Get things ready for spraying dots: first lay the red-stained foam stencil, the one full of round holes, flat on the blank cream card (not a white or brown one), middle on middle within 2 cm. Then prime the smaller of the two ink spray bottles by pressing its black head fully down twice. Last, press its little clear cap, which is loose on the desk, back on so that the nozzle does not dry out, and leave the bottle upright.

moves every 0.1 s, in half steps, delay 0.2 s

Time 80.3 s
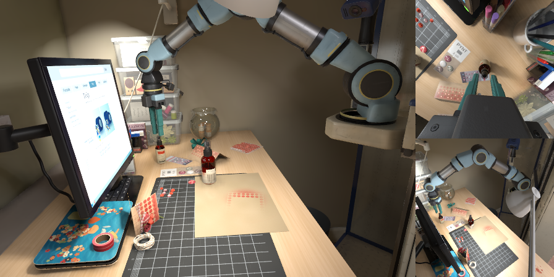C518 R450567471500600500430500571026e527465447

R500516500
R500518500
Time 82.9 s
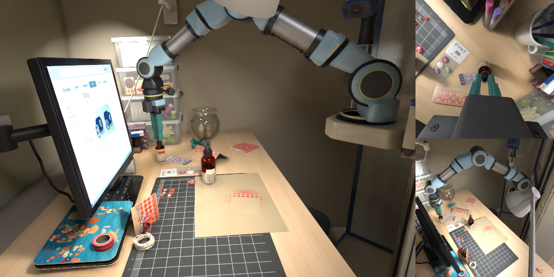C518 R450572471500600500430500571015e526467447

hold
hold
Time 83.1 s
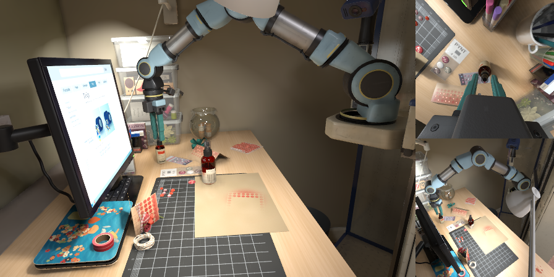C518 R450572471500600500430500571032e526467447

R500494500
R500490500
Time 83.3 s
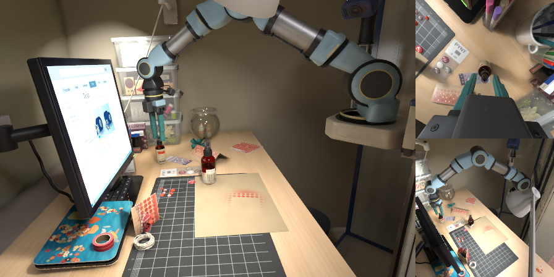C518 R450572471500600500430500571036e526467447

R500484500
R502476499
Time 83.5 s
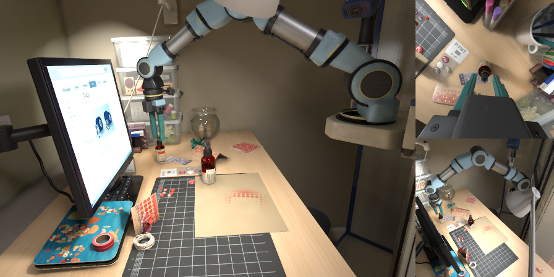C518 R450572471501600500430500571036e526467447

R503460501
R504444502
